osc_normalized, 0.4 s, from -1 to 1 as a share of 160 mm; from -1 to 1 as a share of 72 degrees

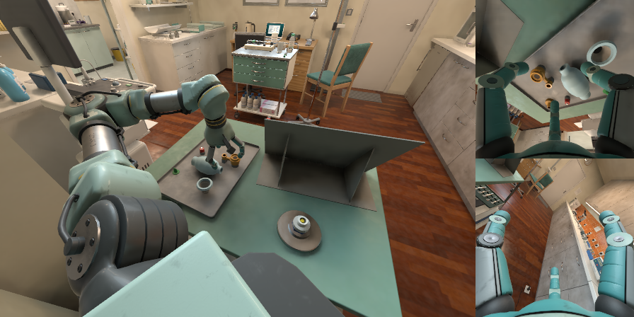R 294 -500 235, 90 43 -7, 42 -83 37, 142, tips 0 -82 147, 71 41 147, -71 41 147. L 347 461 132, 18 7 -98, -94 -27 -19, 92, tips 0 54 146, 46 -27 147, -47 -27 147. Base. Head 50 42. Camera 76 64 548, 48 57 -67, 77 -64 0

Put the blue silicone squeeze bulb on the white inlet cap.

[0.002, 0.000, -0.001, 0.000, 0.000, 0.000, -1.00, 0.000, 0.000, 0.000, 0.000, 0.000, 0.000, 0.000, 0.000, 0.000, -0.105, 0.199, -0.001, -0.007, -0.026, 0.046, -0.30, 0.000, 0.000, 0.000, 0.000, 0.000, 0.000, 0.000, 0.000, 0.000, 0.000, 0.000, 0.000, 0.000, 0.000]
